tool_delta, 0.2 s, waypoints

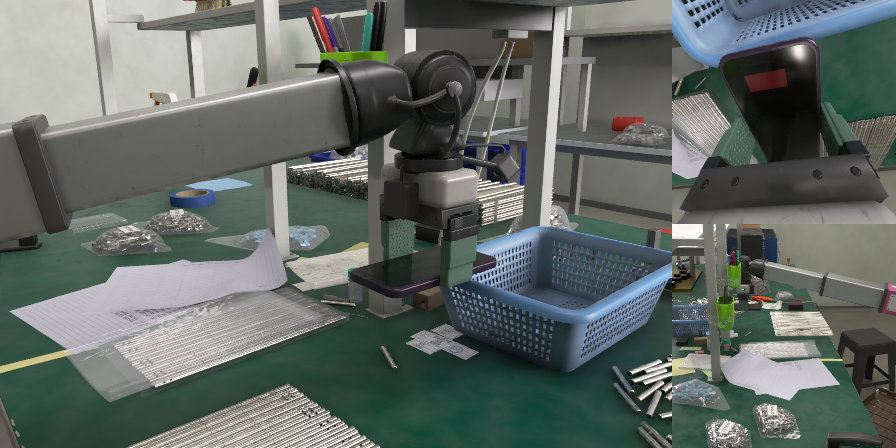R 93 209 607, 0 100 0, 59 0 -81, 78. Camera 338, -1 26 96, 100 2 0

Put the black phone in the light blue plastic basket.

R556511499500500497484
